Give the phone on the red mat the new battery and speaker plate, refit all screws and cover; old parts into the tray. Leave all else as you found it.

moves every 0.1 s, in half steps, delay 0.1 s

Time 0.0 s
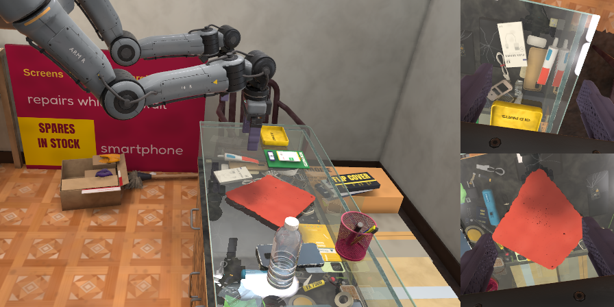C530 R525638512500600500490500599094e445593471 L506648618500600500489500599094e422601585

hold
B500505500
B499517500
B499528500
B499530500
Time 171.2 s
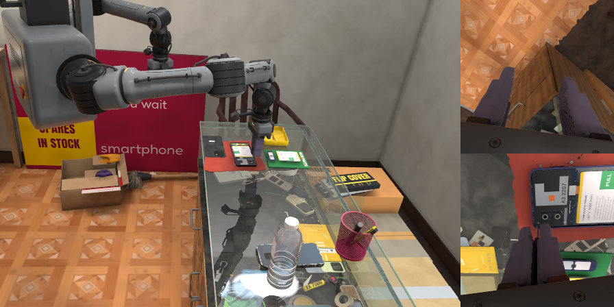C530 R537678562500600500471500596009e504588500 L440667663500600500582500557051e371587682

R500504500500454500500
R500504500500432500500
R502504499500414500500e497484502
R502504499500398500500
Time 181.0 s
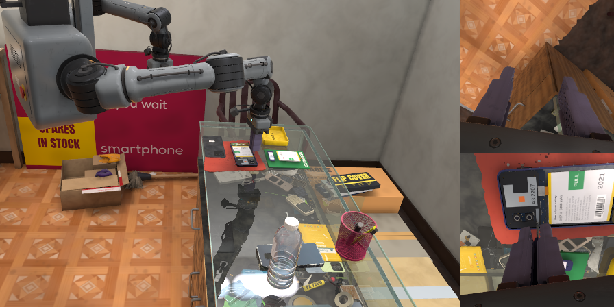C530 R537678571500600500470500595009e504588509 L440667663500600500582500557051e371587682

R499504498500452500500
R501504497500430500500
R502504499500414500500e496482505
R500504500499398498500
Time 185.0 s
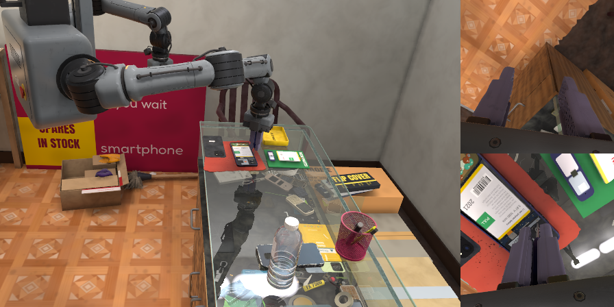C530 R537677571500600500587500451009e503586509 L440667663500600500582500557051e371587682

R500500500500616500500e501504502
R500500500500616500500e500502500
R501502497500618500500e500498500
R502500499500618500500e500500500
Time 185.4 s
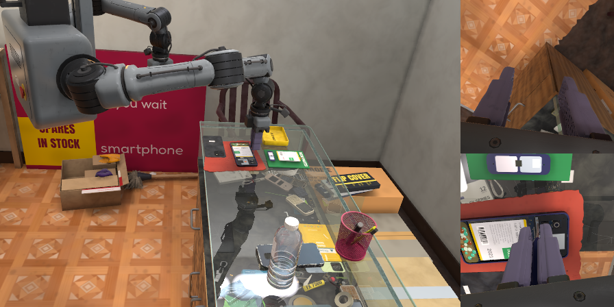C530 R537676571500600500516500401009e503586509 L440667663500600500582500557051e371587682

R500500500500616500500e500502500
R497500499500616500500e501502497
R499500498500618500500e500498500
R500500500500618500500
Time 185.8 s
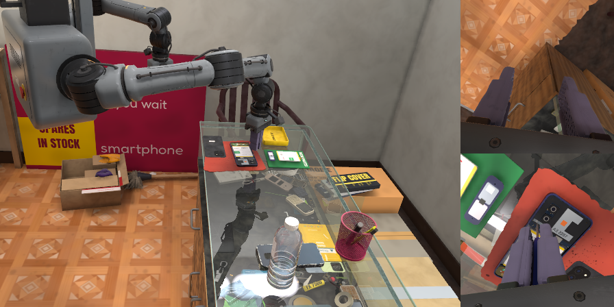C530 R537676571500600500433500426009e503586509 L440667663500600500582500557051e371587682

R498500501500616500500e500500500
R497500499500616500500e499496503
R500498500500616500500e498494501
R500502500500618500500
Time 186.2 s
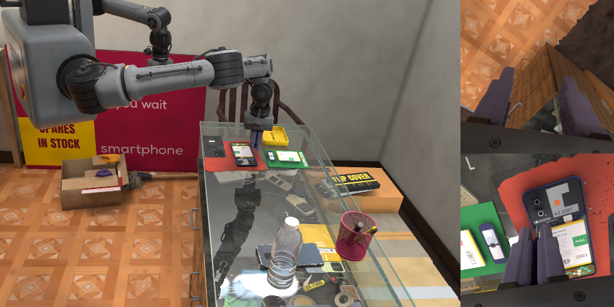C530 R537677571500600500400500495009e503586509 L440667663500600500582500557051e371587682

R499502503500618500500e500502500
R498504501500618500500
R500500500500608500500e502506495
R501504497500566500500e500498500
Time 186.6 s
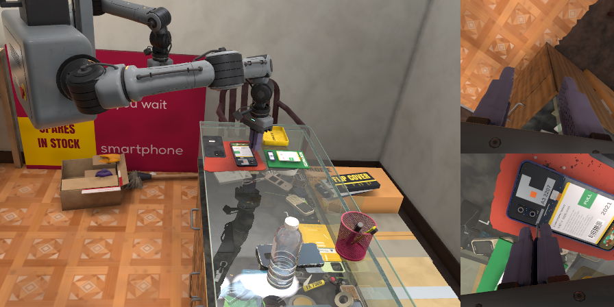C530 R537677571500600500434500575009e503588509 L440667663500600500582500557051e371587682

R500504500500522500500
R498506501500504500500
R500506500500496500500
R500504500500478500500e498492501
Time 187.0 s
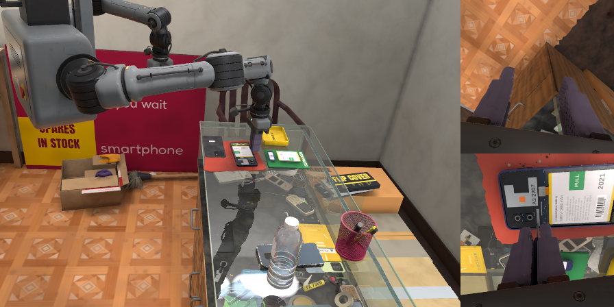C530 R536678571500600500470500595009e503588509 L440667663500600500582500557051e371587682

R500504500500456500500
R500504500500432500500
R501504497500414500500
R501504497500398500500
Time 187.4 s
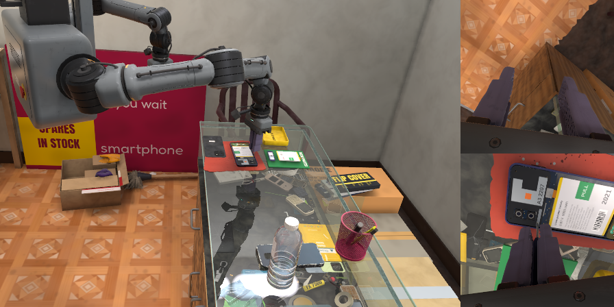C530 R537678571500600500442500582009e503586510 L440667663500600500582500557051e371586682

R502504499500386500500
R500504500499382498500
R500504500499380498500
R500504500500380500500
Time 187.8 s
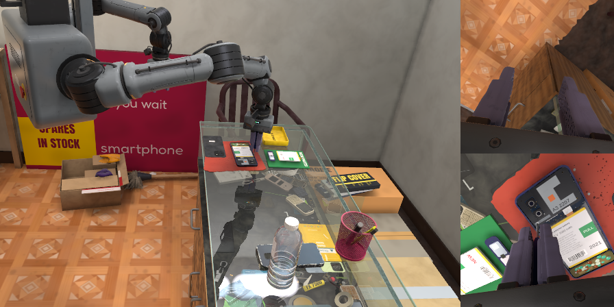C530 R537678571500600500401500513009e502582511 L440667663500600500582500557051e371586682

R500504500500380500500e499500503
R499504498500380500500e503510498
R499504498500382500500e502506499
R500504500500382500500e501502502
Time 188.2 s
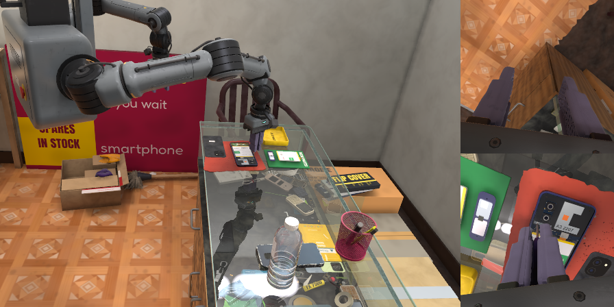C530 R537678571500600500429500430009e502581511 L440667663500600500582500557051e371587682

R500504500500380500500e501504502
R497504499500380500500e501502502
R497504499500382500500e500502500
R497504499500382500500e502504499
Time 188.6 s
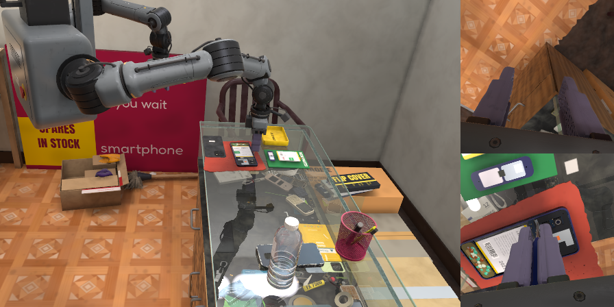C530 R537678571500600500511500401009e502581511 L440667663500600500582500557051e371587682

R497504499498380501500
R497504499498382501500e499500503
R497504499500382500500e502508496
R499504498500380500500
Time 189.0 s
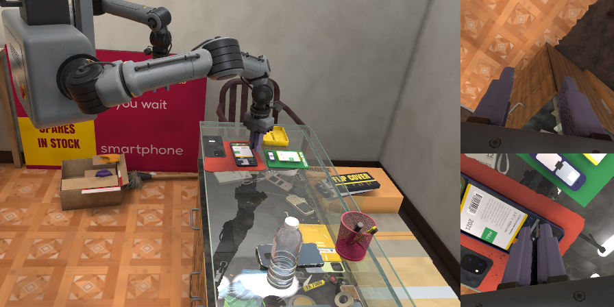C530 R537678572500600500584500446009e501581512 L440667663500600500582500557051e371587682

R499504498500382500500e500500500
R499504498498394501500e503512498
R499504498498410501500e505516497
R499504498500446500500
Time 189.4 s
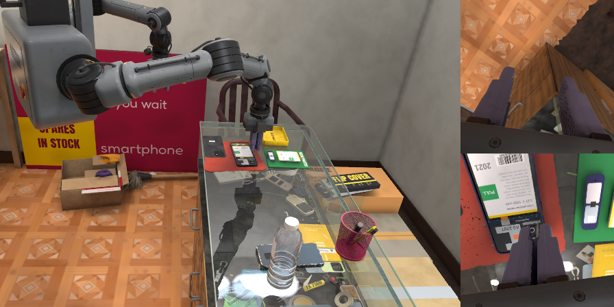C530 R537678572500600500596500529009e502581511 L440667663500600500582500557051e371587682

R499504498500480500500
hold
hold
hold
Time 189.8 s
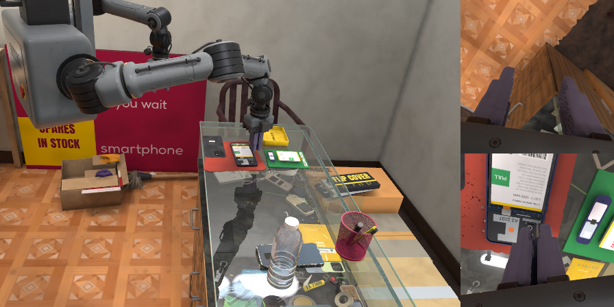C530 R537678572500600500586500551009e502582511 L440667663500600500582500557051e371586682

hold
hold
hold
hold
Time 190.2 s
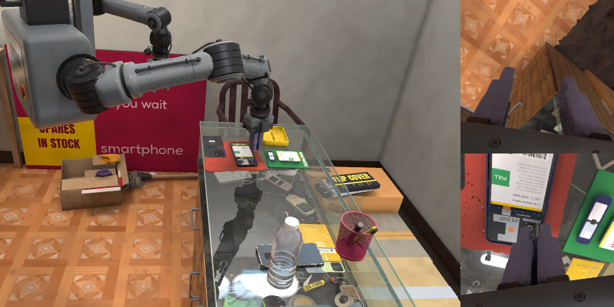C530 R537678572500600500586500551009e502582511 L440667663500600500582500557051e371586682

R499498498
R499492498500508500500
R500492500500550500500
R501496502500594500500
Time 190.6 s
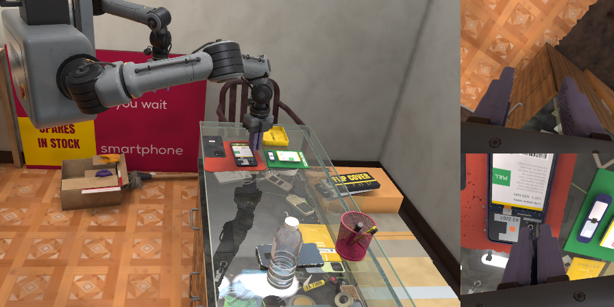C530 R537677571500600500587500549009e502582511 L440667663500600500582500557051e371586682

R501500502500612500500
R500500500500616500500
R502500499500616500500e502508495
R502500499500616500500e498494501
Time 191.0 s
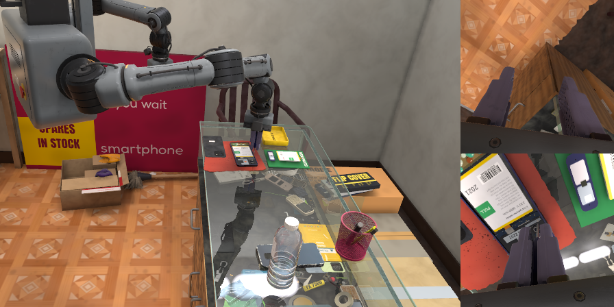C530 R537676572500600500596500472009e503587509 L440667663500600500582500557051e371586682

R501498502500616500500e498496501
R500500500500618500500e500500500
R499502498499618498500e501504497
R501500497499616498500e500498500
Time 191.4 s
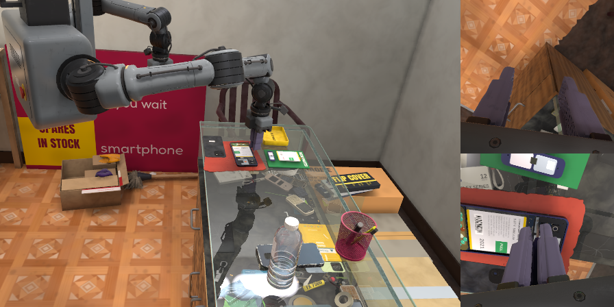C530 R537676572500600500538500407009e503586510 L440667663500600500582500557051e371587682

R500500500500616500500e500500500
R500498500500618500500e500500500
R499502498500618500500e501504497
R500500500502618499500e500498500
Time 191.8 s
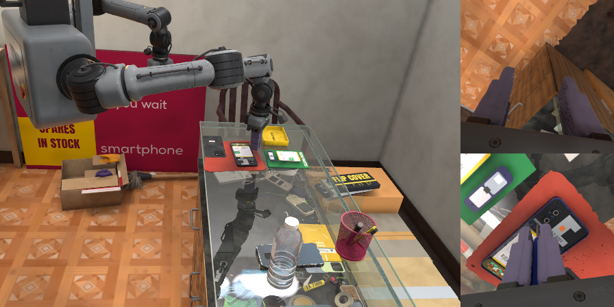C530 R537676571500600499451500413009e503586509 L440667663500600500582500557051e371587682

R500500500500616500500e498494501
R498498501500616500500e500500500
R498500501500618500500e500500496
R499502498500616500500e501504497
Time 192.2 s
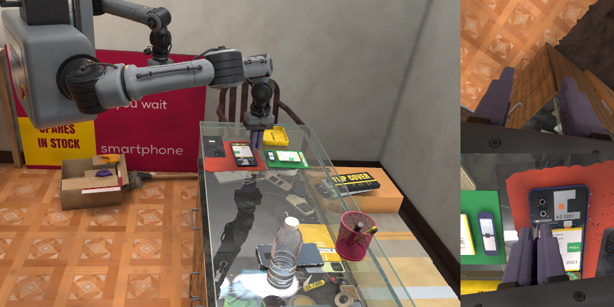C530 R537676571500600500401500484009e503586509 L440667663500600500582500557051e371586682

R500500500500616500500e500500500
R498502501500618500500e500502500
R499502503502618499500e500498500
R500504500500608500500
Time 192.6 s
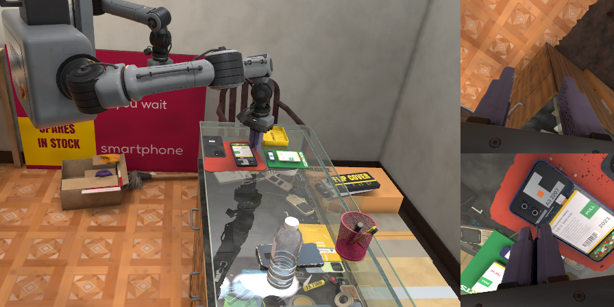C530 R537677571500600500426500568009e503586509 L440667663500600500582500557051e371587682

R500502500500566500500
R500504500500522500500
R500506500
R500506500500496500500
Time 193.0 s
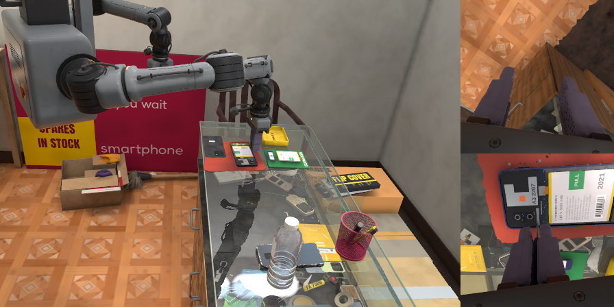C530 R537677571500600500470500595009e504588509 L440667663500600500582500557051e371586682

R500504500500478500500e498494501
R500504500500456500500
R499504498500432500500
R499504498500414500500e496482500
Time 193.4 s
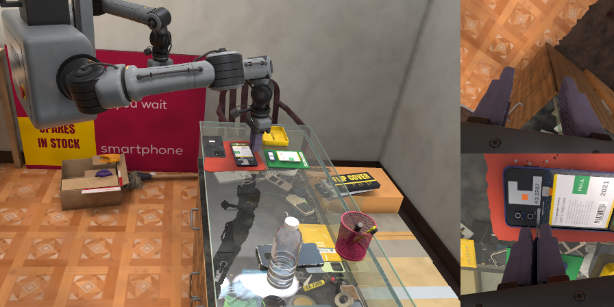C530 R537678571500600500455500589009e503587510 L440667663500600500582500557051e371587682

R499504498500398500500
R499504498500386500500
R500504500500382500500
R500504500498380501500
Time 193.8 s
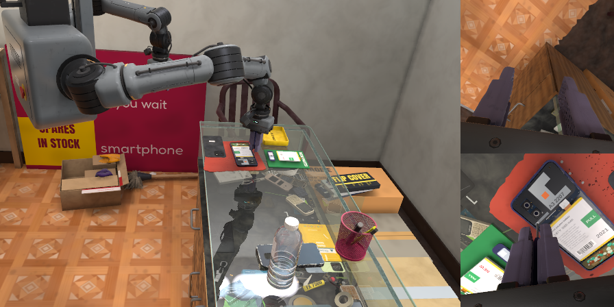C530 R537678571500600500406500535009e502583510 L440667663500600500582500557051e371587682

R500504500497380499500e496490505
R499504498500382500500e501502497
R499504498500380500500
R499504498500380500500e500500504
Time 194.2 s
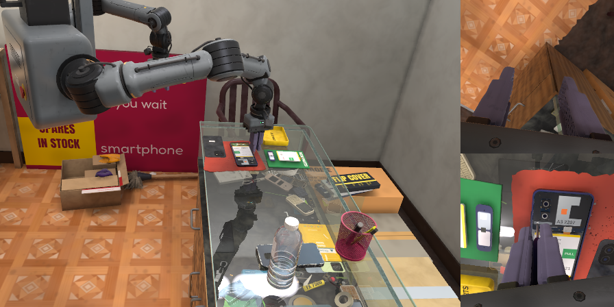C530 R537678571500600500414500448009e502581511 L440667663500600500582500557051e371587682

R500504500500382500500e502506499
R500504500500382500500e502506499
R498504501500380500500e500502500
R497504499500380500500e501502502
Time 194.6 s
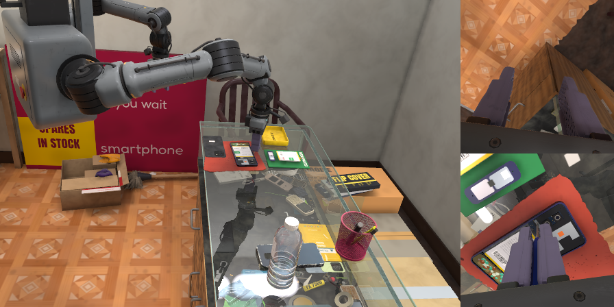C530 R537678571500600500488500401009e502581511 L440667663500600500582500557051e371587682

R497504499500382500500e500500500
R497504499500382500500e501502502
R497504499498380501500e502506499
R497504499498382501500
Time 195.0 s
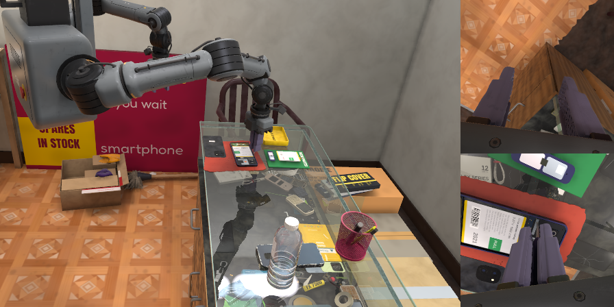C530 R537678572500600500562500421009e502581511 L440667663500600500582500557051e371587682

R499504498500382500500e500500500
R498504497500382500500e502506496
R499504498500392500500e503510498
R499504498498410501500
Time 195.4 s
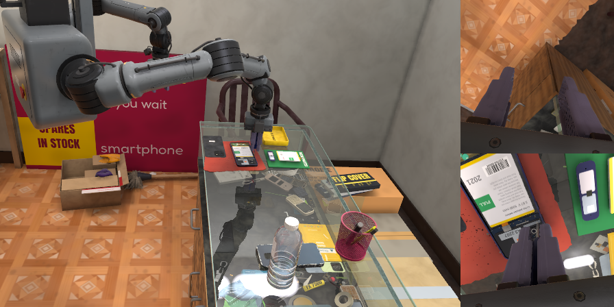C530 R537678572500600500599500510009e502581511 L440667663500600500582500557051e371587682

R499504498500446500500
hold
hold
hold
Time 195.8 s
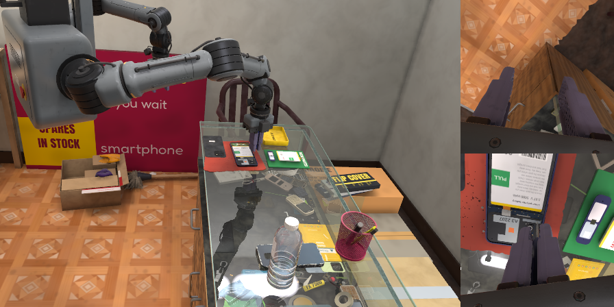C530 R537678572500600501586500551009e502581511 L440667663500600500582500557051e371587682

hold
hold
hold
hold
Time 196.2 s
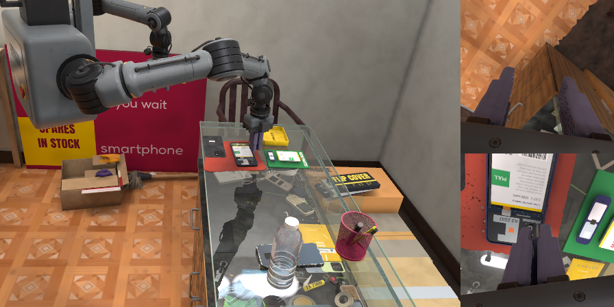C530 R537678572500600501586500551009e502581511 L440667663500600500582500557051e371587682

R499498498
R499492498498508501500
R500492500500548500500
R501496502500592500500
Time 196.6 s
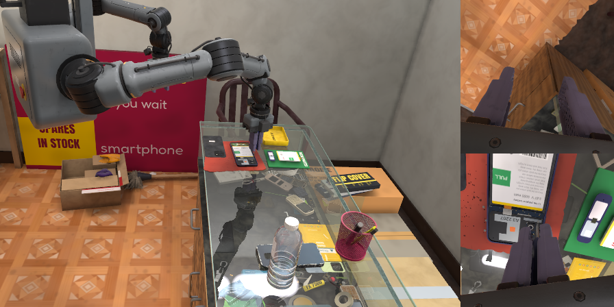C530 R537677571500600500587500549009e501580511 L440667663500600500582500557051e371587682

R502500499500614500500
R500500500500618500500
R500500500500616500500e503514498
R502500499500616500500e501504502
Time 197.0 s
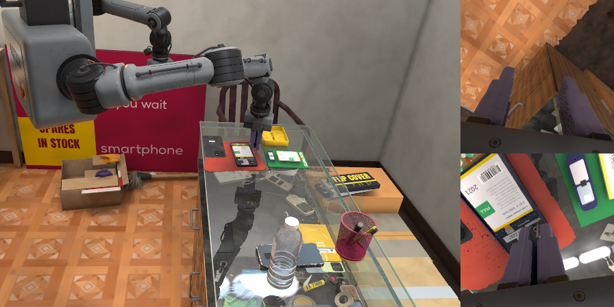C530 R537676572500600500596500472009e503585509 L440667663500600500582500557051e371587682

R502500499500616500500e499496503
R500500500500618500500
R500500500500618500500e500500500
R501502497500616500500
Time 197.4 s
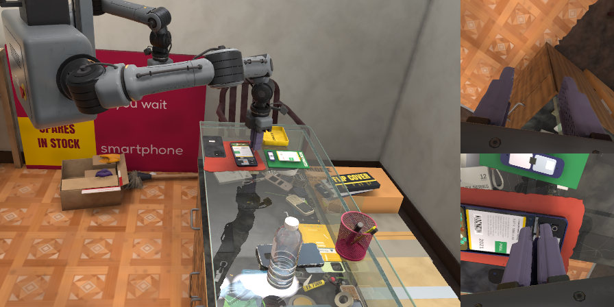C530 R537676571500600500548500412009e503586509 L440667663500600500582500557051e371587682

R500498500500616500500e500500500
R499500498500618500500e500500500
R498498501500618500500e499496503
R499502498500616500500e500500504
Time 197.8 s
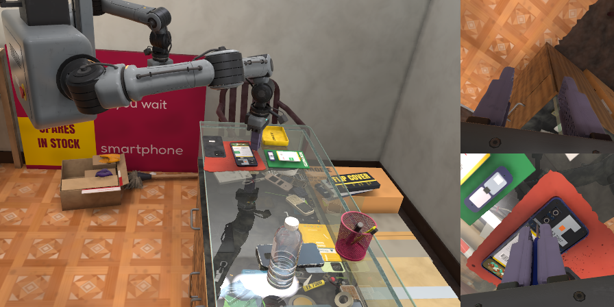C530 R537676571500600500450500413009e503586509 L440667663500600500582500557051e371587682

R500500500500616500500e500500500
R499500498500616500500e500498500
R498500501500616500500e500500500
R498500501500616500500e500500500
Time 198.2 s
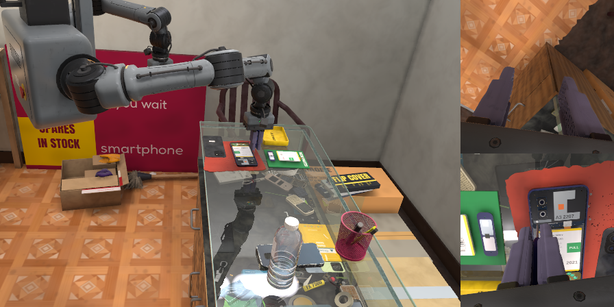C530 R537676571500600500401500484009e503586509 L440667663500600500582500557051e371586682

R500502500500618500500e500502500
R500502500500618500500e499498498
R498502501500616500500
R499502503502608499500e503514498
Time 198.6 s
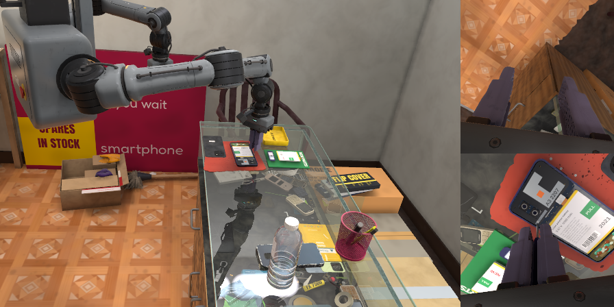C530 R537677571500600500426500568009e503586509 L440667663500600500582500557051e371587682

R500504500500568500500
R500504500500524500500
R500506500
R500506500500496500500
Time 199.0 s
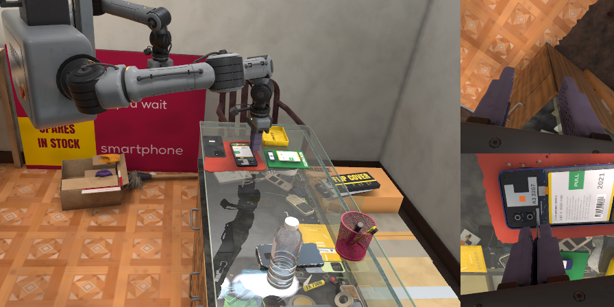C530 R537677571500600500471500596009e504588509 L440667663500600500582500557051e371587682

R500504500500476500500
R499504498500454500500
R499504498500432500500
R501504497500414500500e496482505
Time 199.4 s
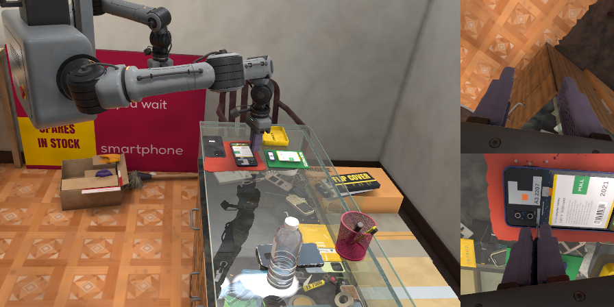C530 R537678571500600500459500591009e504588509 L440667663500600500582500557051e371587682

R501504497500398500500
R499504498500386500500
R499504498497382499500
R500504500497382499500
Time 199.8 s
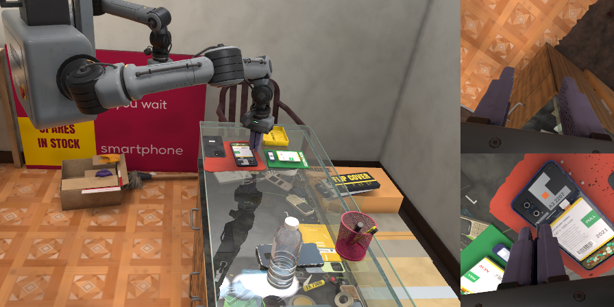C530 R537678571500600501406499534009e503584510 L440667663500600500582500557051e371587682

R500504500500380500500
R499504498500380500500e498492501
R499504498500382500500e501502502
R500504500498382501500e499502503
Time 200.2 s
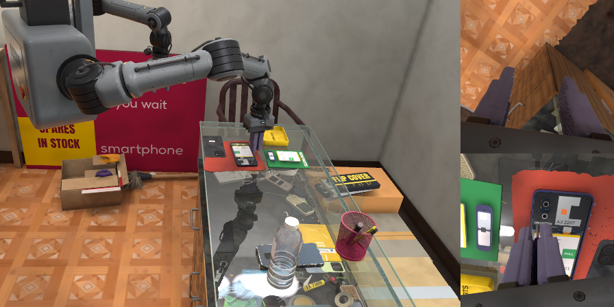C530 R537678571500600500415500448009e502581511 L440667663500600500582500557051e371587682

R500504500500380500500e499500503
R499504498500380500500e502502499
R497504499500382500500e502504499
R497504499500380500500e500500500
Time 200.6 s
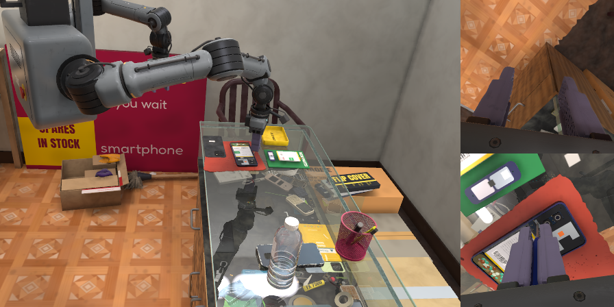C530 R537678571500600500488500401009e502581511 L440667663500600500582500557051e371587682

R497504499500380500500e502506499
R497504499498380501500
R497504499498382501500e499500503
R497504499500382500500e502506496
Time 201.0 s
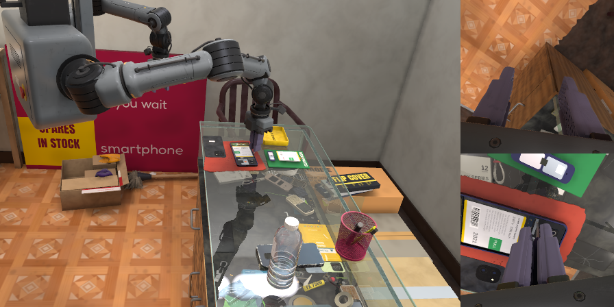C530 R537678572500600500570500429009e501580512 L440667663500600500582500557051e371587682

R499504498500382500500
R499504498500380500500e502504499
R499504498498380501500
R499504498498384501500e501504497
